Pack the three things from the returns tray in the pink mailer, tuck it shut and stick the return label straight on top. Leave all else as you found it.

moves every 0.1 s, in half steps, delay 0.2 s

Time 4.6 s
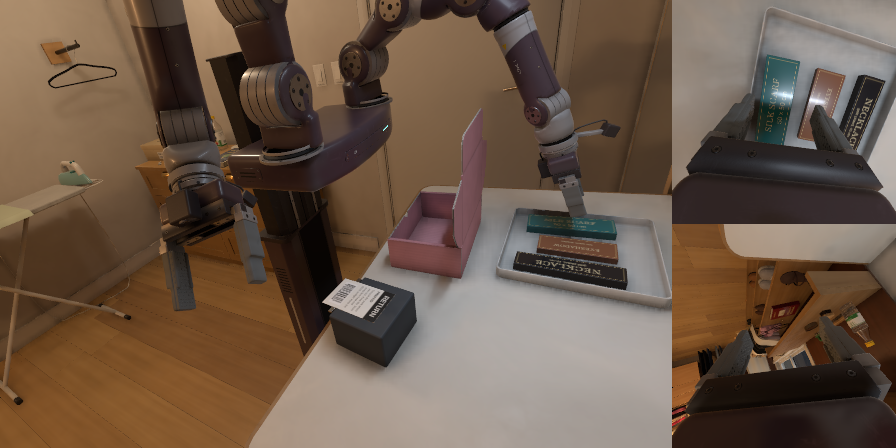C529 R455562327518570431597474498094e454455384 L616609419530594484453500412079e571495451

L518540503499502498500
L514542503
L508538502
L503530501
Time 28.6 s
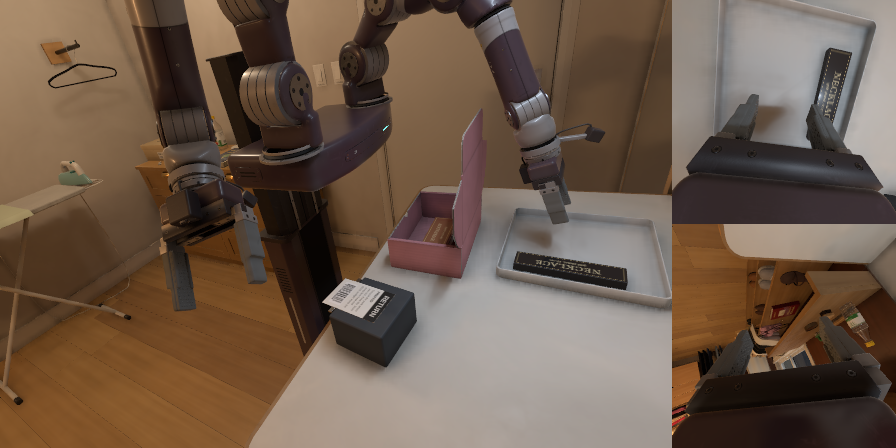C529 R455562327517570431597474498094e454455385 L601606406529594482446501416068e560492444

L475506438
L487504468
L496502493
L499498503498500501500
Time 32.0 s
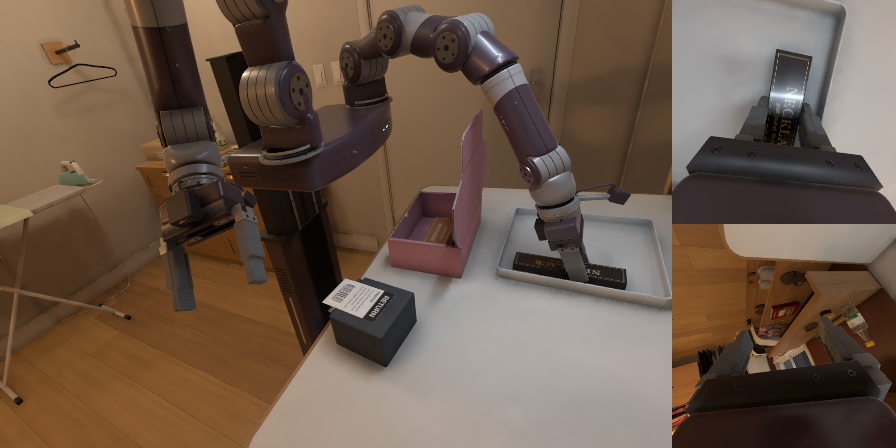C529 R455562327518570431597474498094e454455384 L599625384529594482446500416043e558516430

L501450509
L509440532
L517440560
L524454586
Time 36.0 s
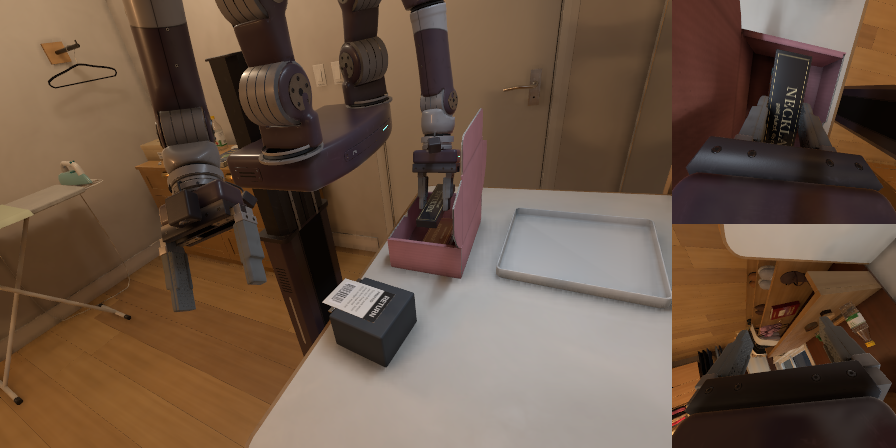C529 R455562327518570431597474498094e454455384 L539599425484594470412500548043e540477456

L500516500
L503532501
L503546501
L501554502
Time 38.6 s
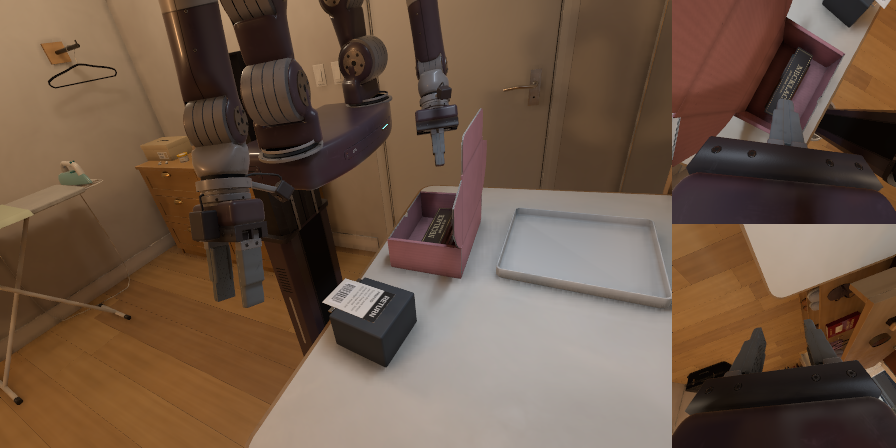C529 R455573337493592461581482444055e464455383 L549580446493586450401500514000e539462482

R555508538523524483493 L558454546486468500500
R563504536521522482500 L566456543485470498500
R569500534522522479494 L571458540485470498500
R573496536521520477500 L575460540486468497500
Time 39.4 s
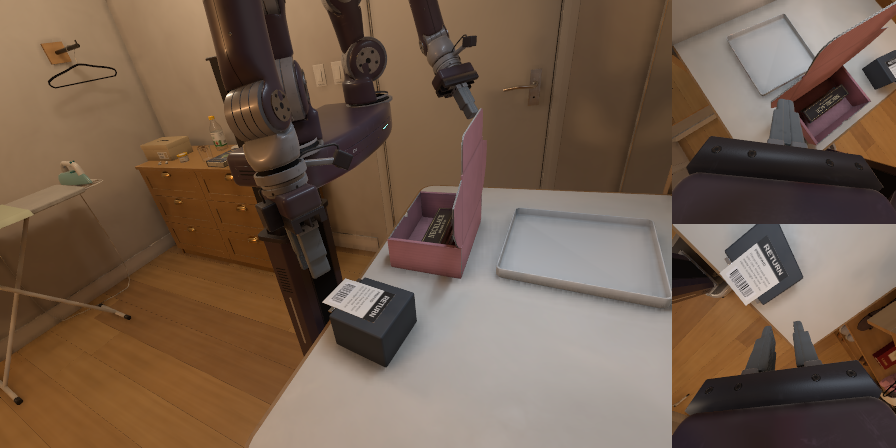C529 R481576354511599494551489415028e472455385 L576560465523573435406500467000e537454498

R584478524517518470494 L509496504499496498500
R585474522516516469500
R586470519514516467494 L498498501
R585466517514516467500
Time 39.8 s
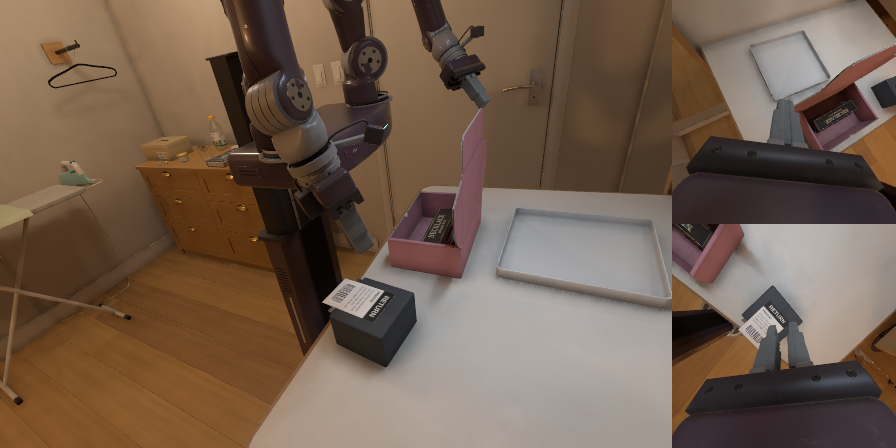C529 R500572360531595504536492407016e475456387 L583557468530569435409500458000e538453500

R584462513514516467497
R583458511514516467500
R578456507512514466495
R564460504509512470500
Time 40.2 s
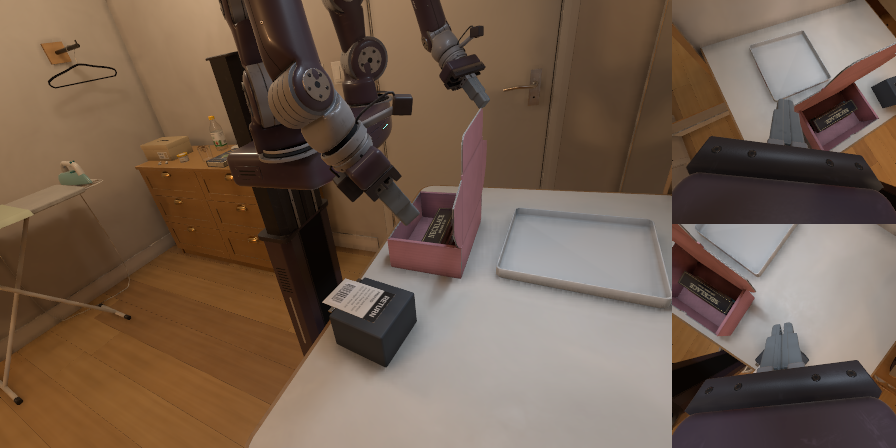C529 R519565364553584509523496403004e477456390 L583556468531569435409500458000e537453500

R547466503507510477500
R524480501
R506494501501502494500
hold
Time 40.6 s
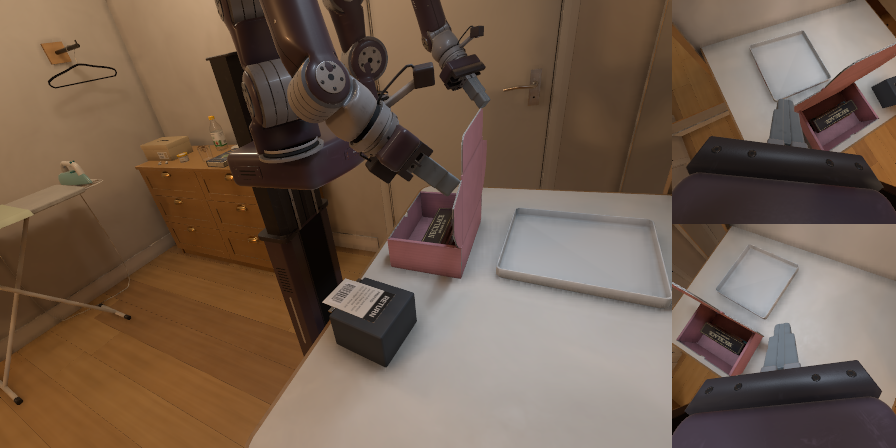C529 R534557365570571509513500401000e478457392 L583556468531569435409500458000e538453500

R497500499500500500500
hold
hold
hold
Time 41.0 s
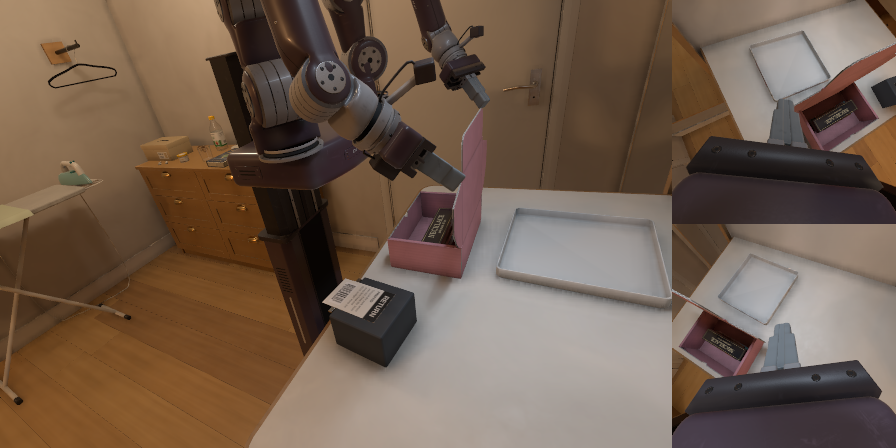C529 R535556365571570509512500401000e478457393 L583556468530569435409500458000e538453500

L499500498
L501500497
hold
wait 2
B498500500
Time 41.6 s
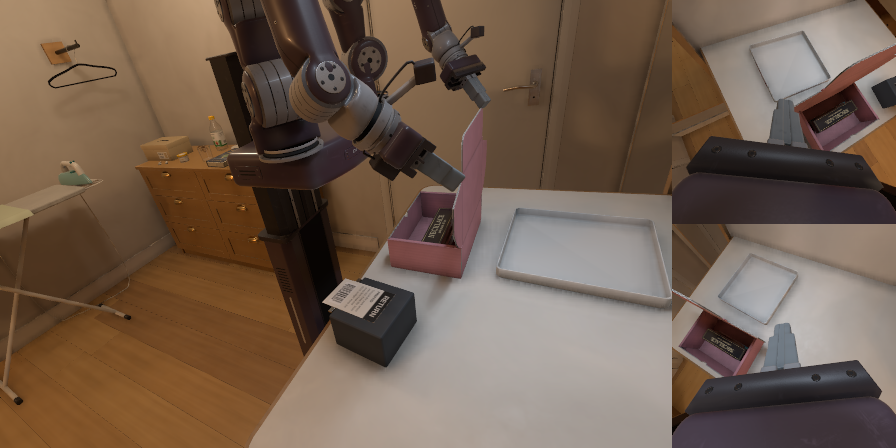C529 R535556365571570509512500401000e478457393 L583557468530569435409500458000e538453500

B490501500
B480501500
B469501500
B460502500
B452503500
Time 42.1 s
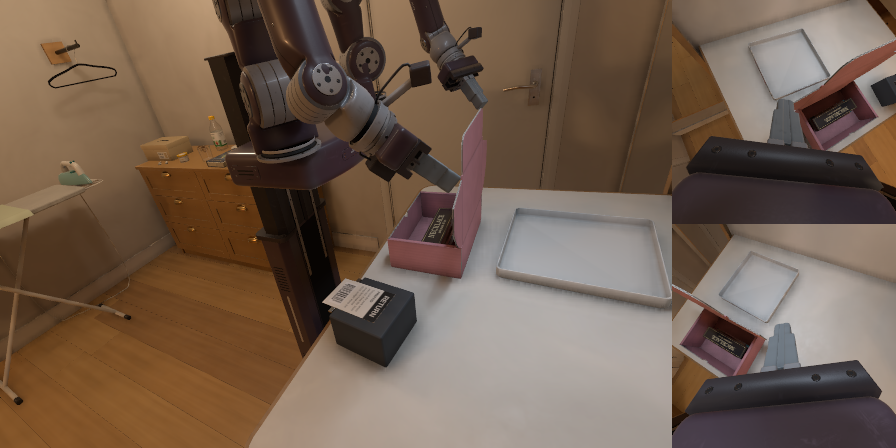C529 R531557367571570509512500401000e471457397 L579557470530570435409500458000e530453504

B445503500
B440503500
B437503500
B435504500
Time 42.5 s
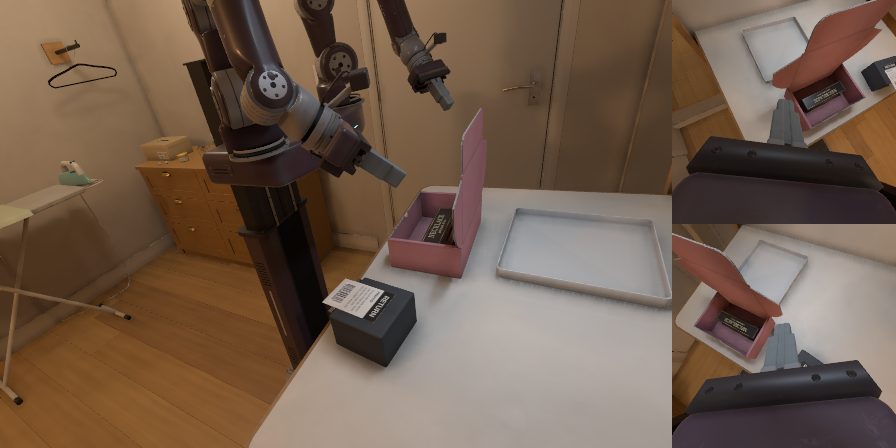C529 R513556378571570509512500401000e456457406 L561557481530569435409500458000e516453513

B435504500
B437503500
B441503500
B446503500
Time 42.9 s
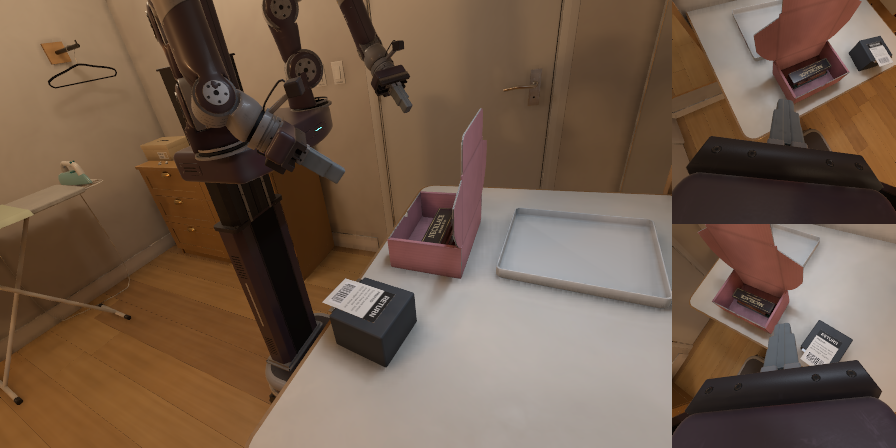C529 R489556393571570509512500401000e432457421 L537557496530569435409500458000e492453528

B453503500
B462502500
B471501500
B480501500
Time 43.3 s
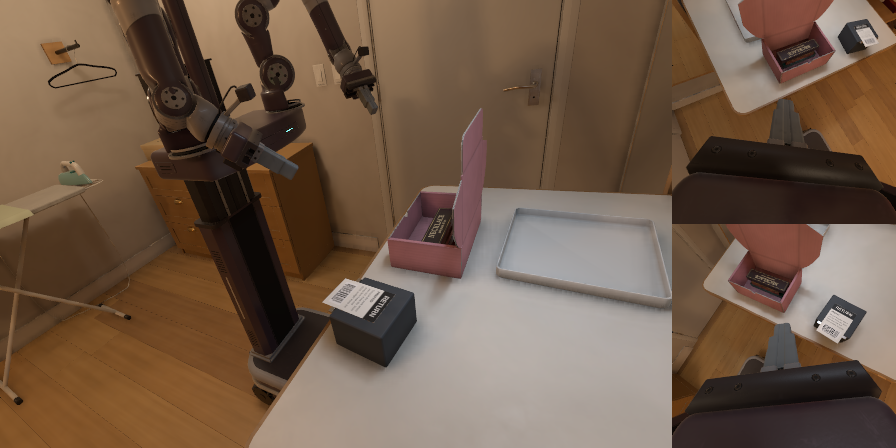C529 R466556407571569509512500401000e408457436 L514556510531569435409500458000e468453543

B491501500
hold
hold
R502502499 L502502499
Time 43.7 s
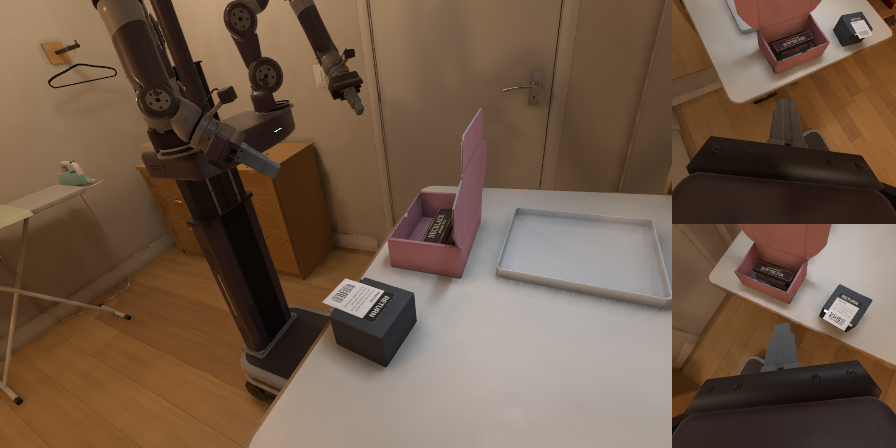C529 R460556411571569509512500401000e404457438 L508556514531569435409500458000e463453546

R498512501e498512501 L498512501e498512501
R497526502e500530500 L497526502e500530500
R497540502e501542497 L496540500e503542501
R498550501e503548493 L498550501e508548502
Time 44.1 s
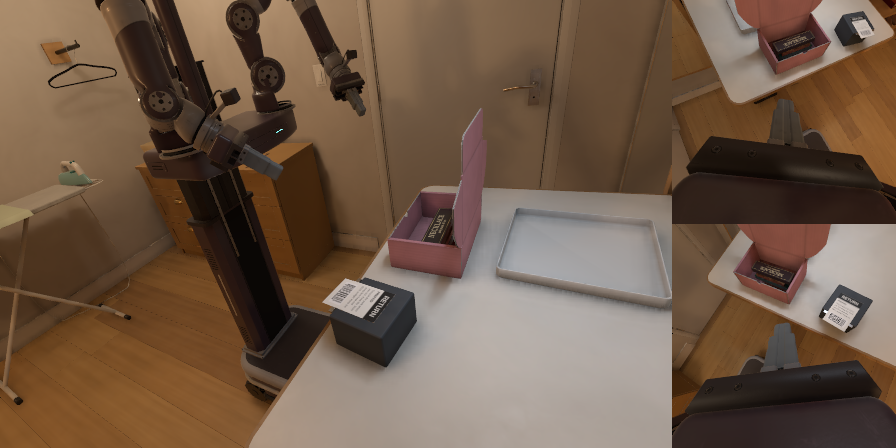C529 R461558411571570509512500401000e404458438 L509558514530569435409500458000e464455546

R502550499e502548496 L500550500e506548501
R502546499e500546500 L502546499e500546500
R498542501e498544501 L500542500e497544499
R497536499e498540504 L498536501e494540499
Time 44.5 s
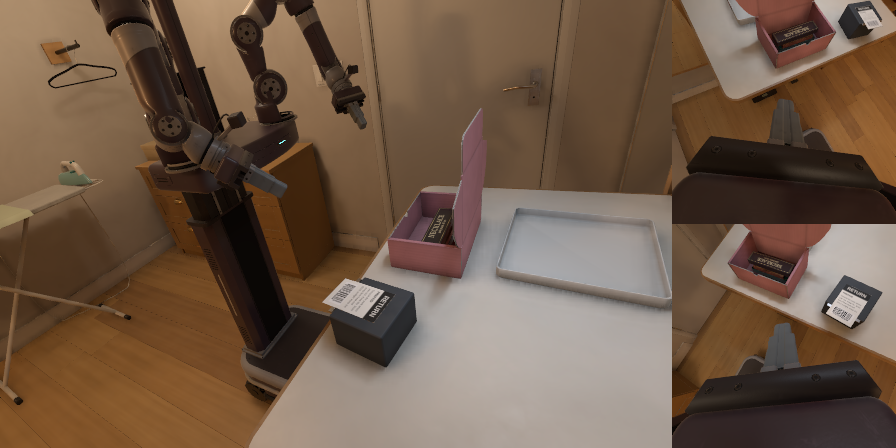C529 R461568411571570509512500401000e404468437 L509569514530569435409500458000e465465546

R498524501e495532508 L498524501e489532498
R498510501e495518508 L498510501
Re497506502
hold
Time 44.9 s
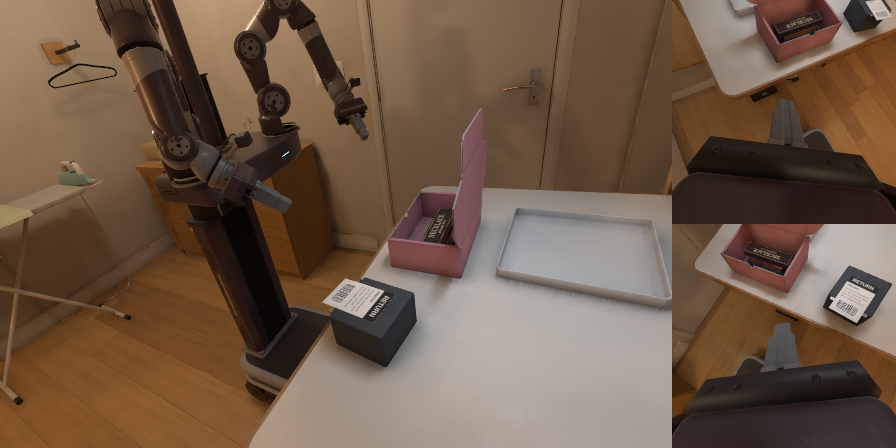C529 R461576411571570509512500401000e404477438 L509577514531569435409500458000e464473546

hold
hold
R523500492500498500500 L523500483500502500500e526498495
R549500480499496503500e512502485 L547498465503504501500e544500486
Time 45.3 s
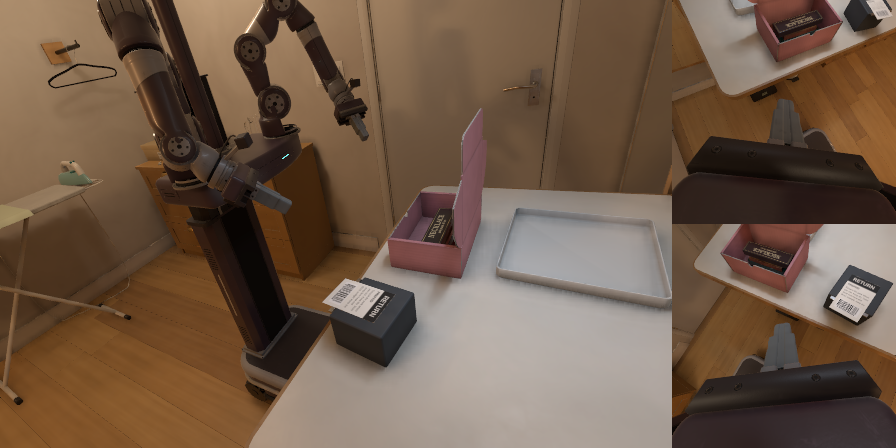C529 R460577411571570509512500401000e404478439 L509577514531569435409500458000e463474546

R572502471500494504500 L566500451504506502500
R584500465500494504500 L579498442504506502500
R589498464498494504500 L586496438503506501500
R589496464498492504500 L586494438503506501500
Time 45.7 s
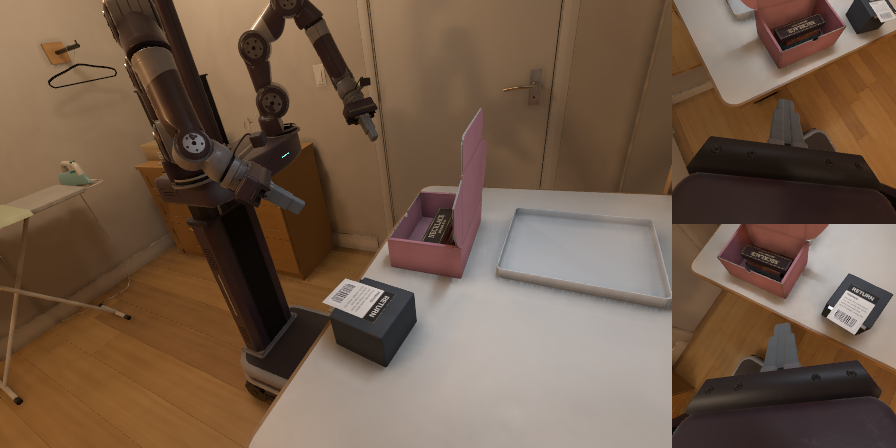C529 R470577407569571511515500401000e409480435 L518577507528571435408500461000e471474543

R589496464498492504500 L583494440504506500500
R589496464498494504500 L584494442504508500500
R589496464499494503500 L585494441503508501500
R589496464498492501500 L584494439503506501500
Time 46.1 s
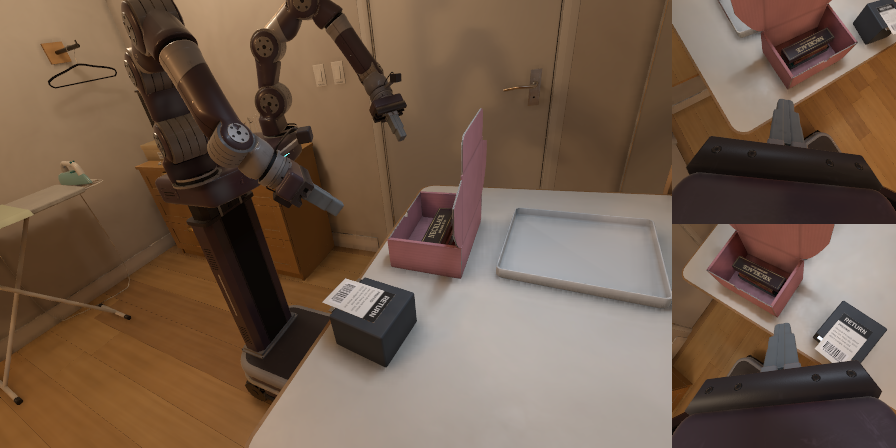C529 R490577399565574515521500402000e421483426 L537577494523574437406500466000e483478535

R587496466497492502500 L584494439504506500500
R587496466498494504525 L584494442504506500525
R587496466498494504500 L584494442503506498500
R584496465498494501540 L581494441503506498540
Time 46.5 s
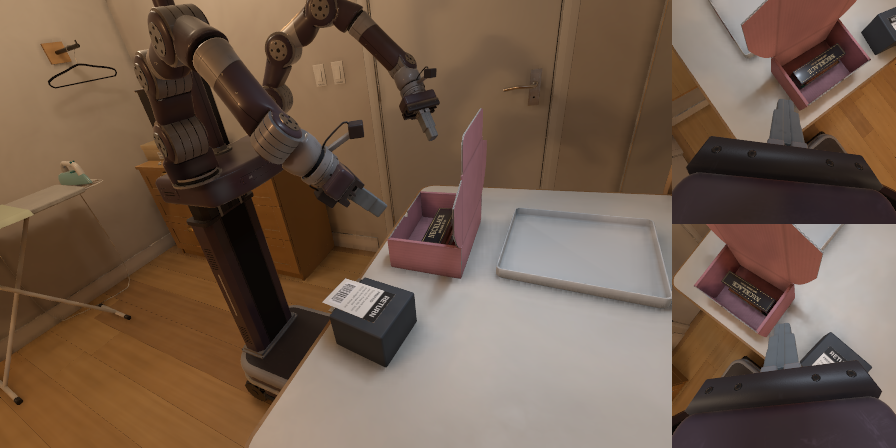C529 R510577391562577518527501404000e434490419 L556577480518577438404499472000e495486528

R572498471498496501525 L569496451502504499525
R553498478498496501500 L550496463502502499500
R529496489 L526494481
L507496496499500498500
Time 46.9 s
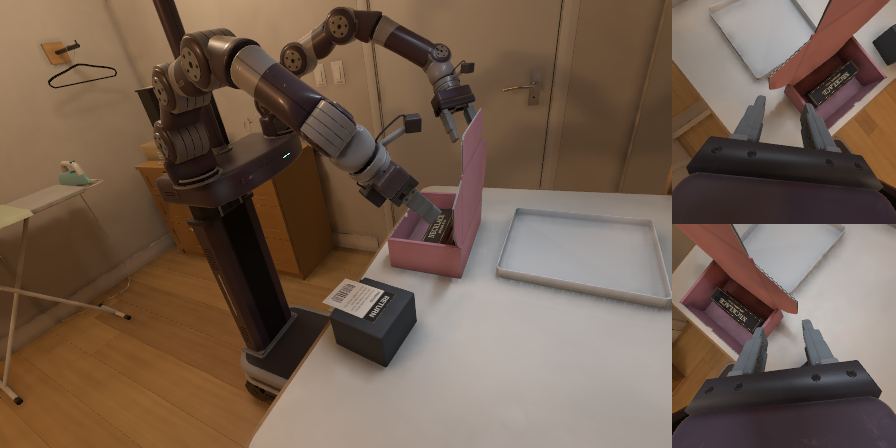C529 R528577383558579520532501405050e446502413 L574576468514579440403499477050e506499521

hold
R497496502
hold
hold
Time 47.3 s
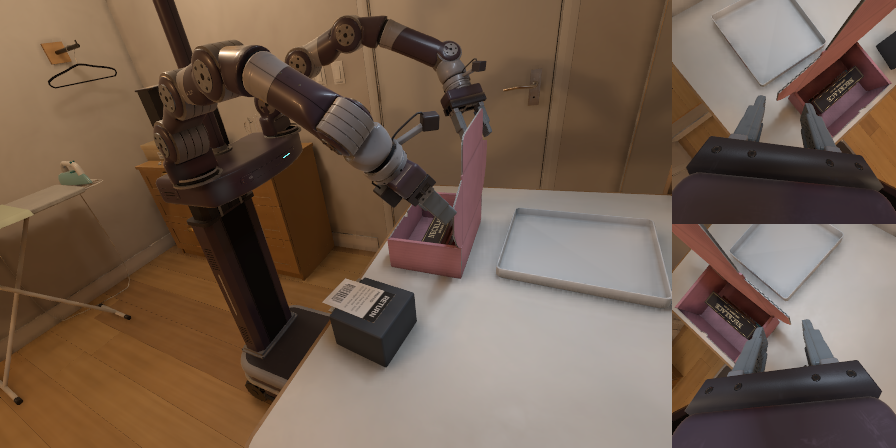C529 R532577382558579520533501406050e449506412 L578576465514579440403500477050e508503519

L498498501
R497496502e503494498 Le502506499
hold
hold
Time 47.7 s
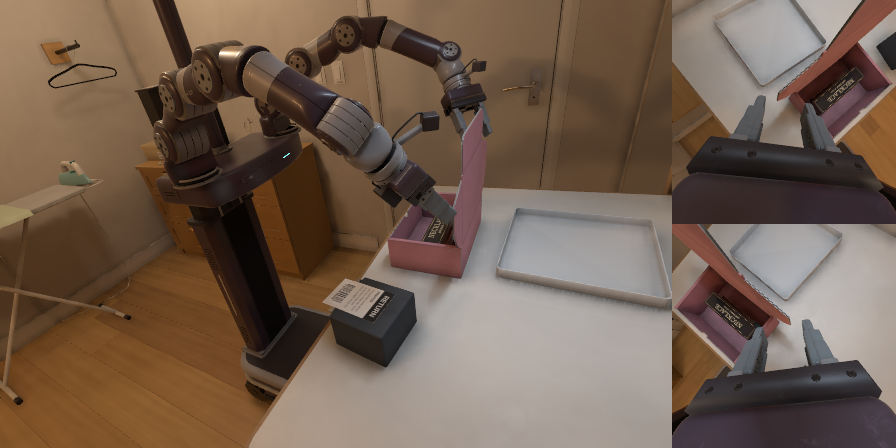C529 R533577382558579520533500405050e449506412 L578576465514579440403500477050e508503519

hold
hold
R508510505 L500510493
R517524508 L503524482
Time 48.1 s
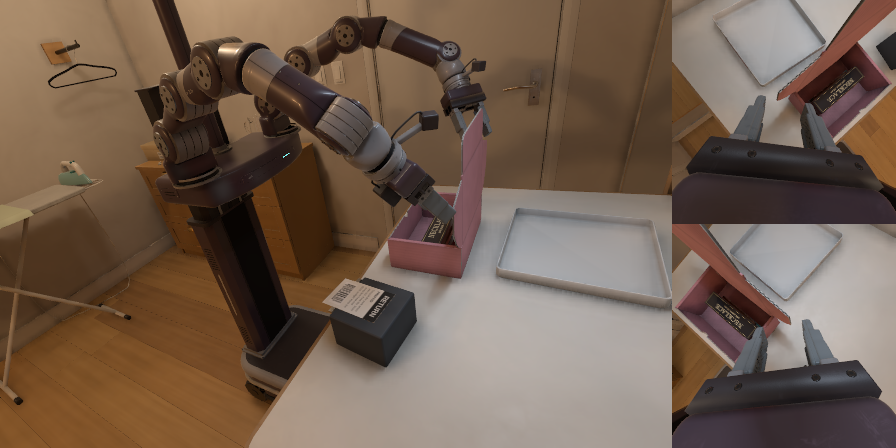C529 R532577382558579520533500405050e449505411 L578576465514579440403500477050e508503519

R525536510 L507536474
R530542509499502498500 L508542471
R525538510 L505538475
R517528508499502498475 L503528482499498498475
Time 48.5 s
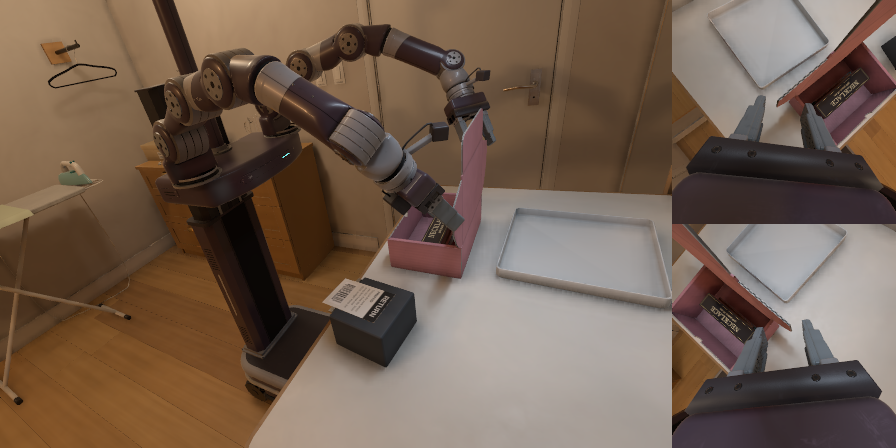C529 R537583383558579520533500405050e452510411 L579582461514579440403500477050e510508517

R507512507 L497512492
R498502508500500500500 L492502498
R491500513 L485498502500500500497
R485500521500500500492 L476498503500500500492
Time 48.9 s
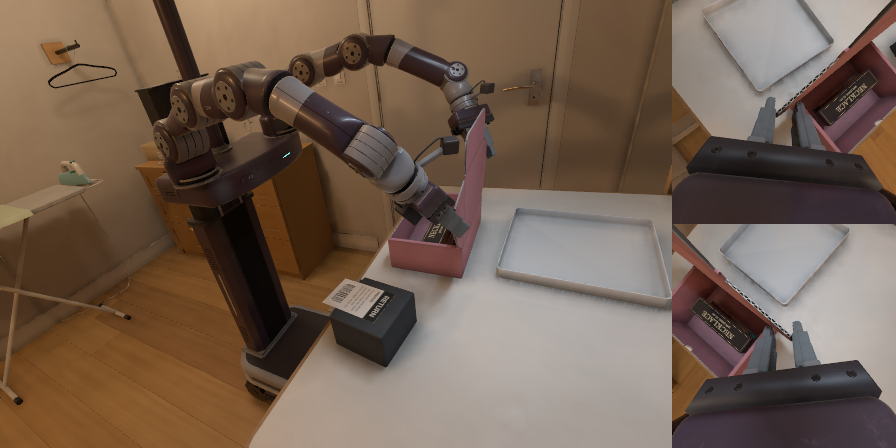C529 R540589385559579519532500405025e455515412 L580588457515579440403500477026e511514514

R483500525 L471498502
R484498527500500500493 L468498502500500500492
R484496527 L468498499
R485496524500500500488 L471498499502500499494
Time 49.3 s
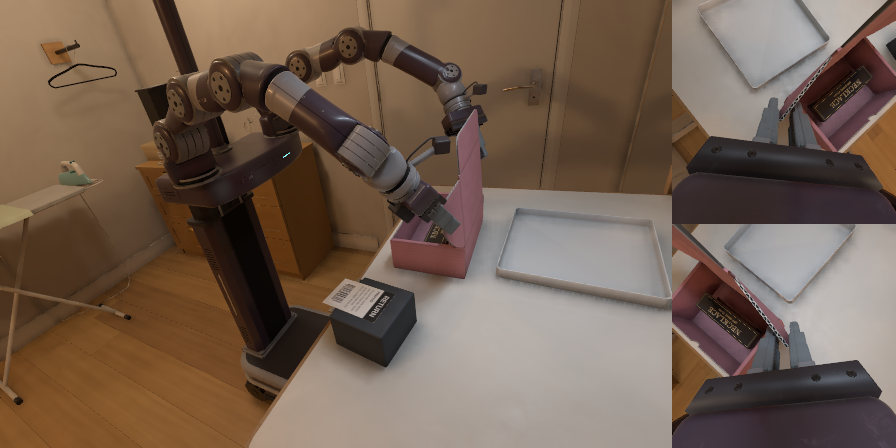C529 R537589389559579519531500405012e453510414 L574588458515579440403500476012e509509515

R489498519 L477498498500502500494
R493498512 L488498500500500500500
R496498509500508500500 L490498499500492500500
R498498511500516500500 L489498498500482500500
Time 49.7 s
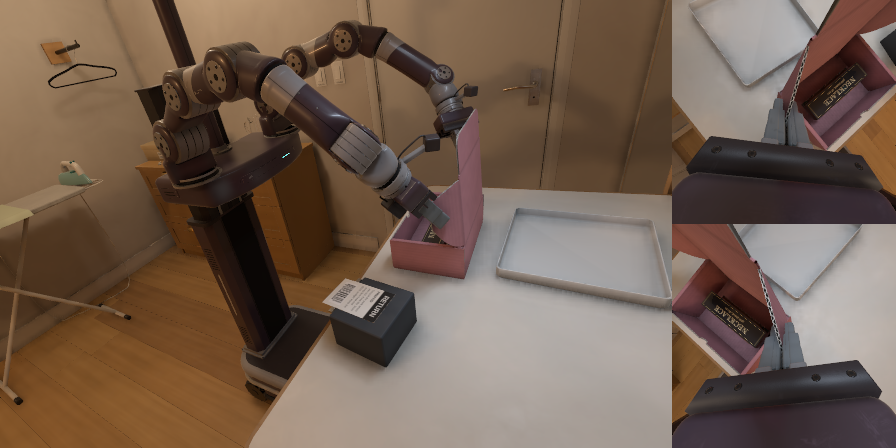C529 R535589392559579519531500405006e452507416 L570588458514579440403500477007e507506514

R497496514500522500500 L488496496500476500500
R496496517502528499500 L485496495500472500500
R497498518502530499500 L484498494500468500500
R497498518502530499500 L484498494500468500500
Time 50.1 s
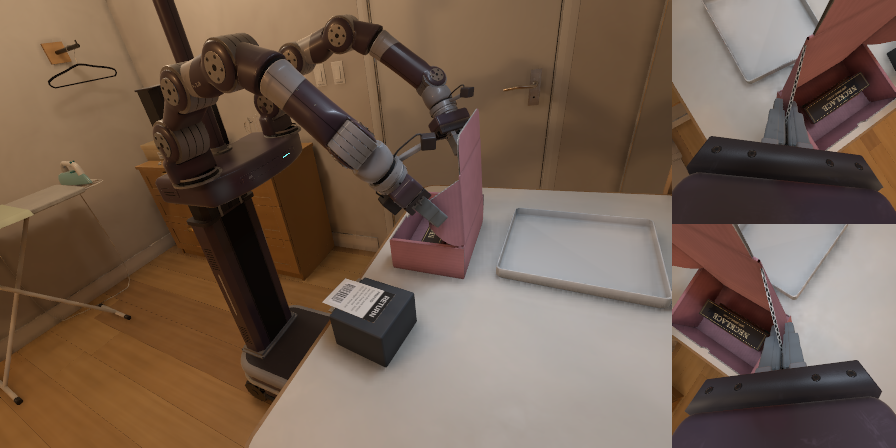C529 R535589395561579508514499401006e452502421 L568588457525579444408500460006e502501513

R499498517502530499500 L486498493500470500500
R498498515502530499500 L486498493498470501500
R499498517502530499500 L486498493498468501500
R501498516500530500500 L486498493500468500500
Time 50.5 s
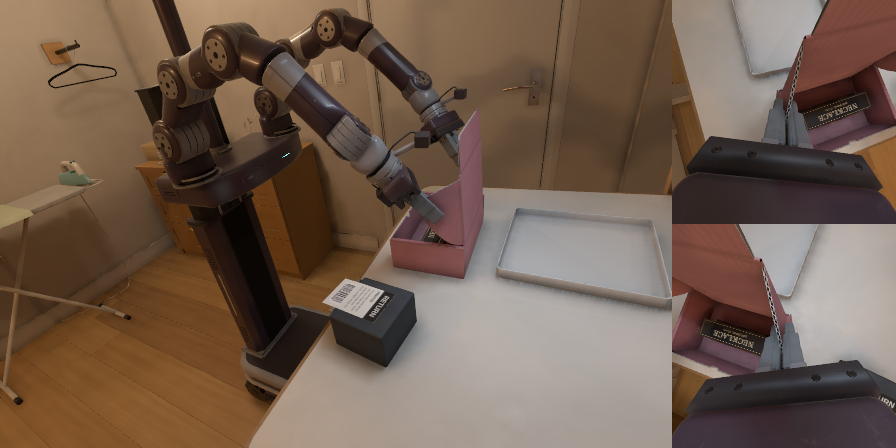C529 R535589397561579495493499400006e452499425 L566588456536579450419501442006e498498510

R501498516500530500500 L486496490500470500500
R501498516501530497500 L486498490497470499500
R502500518500530493500 L487500491495470496500
R499502517496528490500 L484502494494472490500
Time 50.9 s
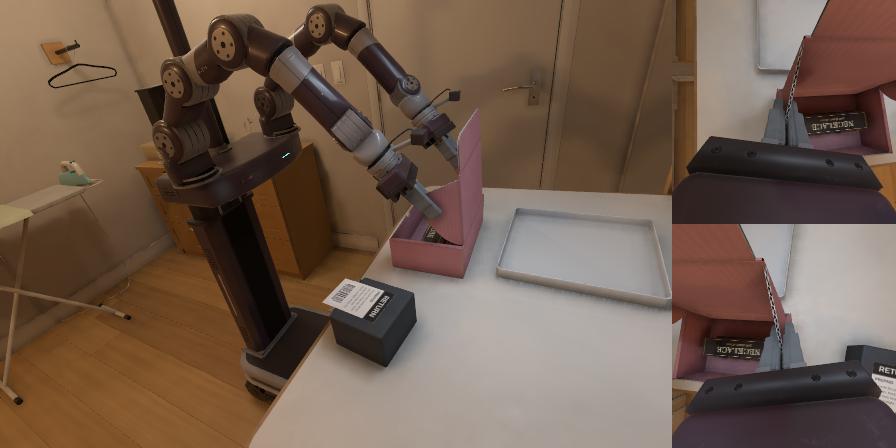C529 R535589400559579480469499405006e454496431 L564588454547579460435500424006e494495506

R494506516493522485500 L482504497491478487500
R489508516493516481500 L479506501489484483500
R485510514490510478500 L481508503487490480500
R483514514487504475500e456562524 L482512505485494476500e470540517
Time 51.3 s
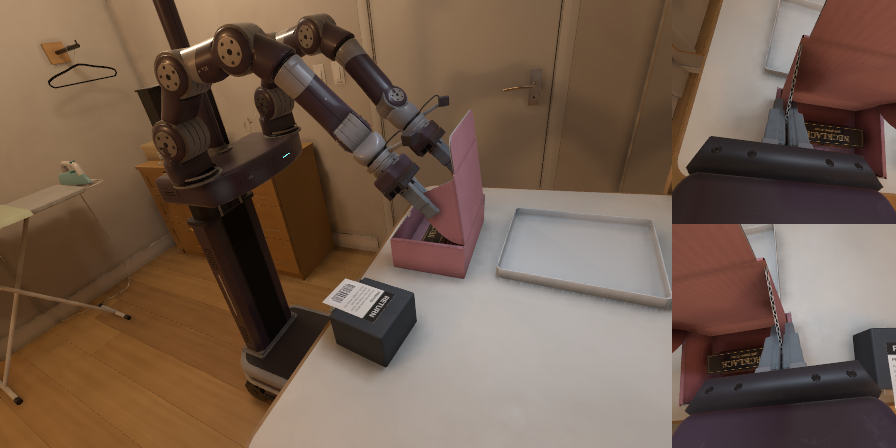C529 R535590403560572466451500413006e452499438 L561589453560572467451501413006e487499504

R481518512486502474500 L482516509484498472500
R484520508484500472500 L484518508484500472500
R484522508483500473500 L485518510484500472500
R484522508484500475500e503540505 L484518508484500472500
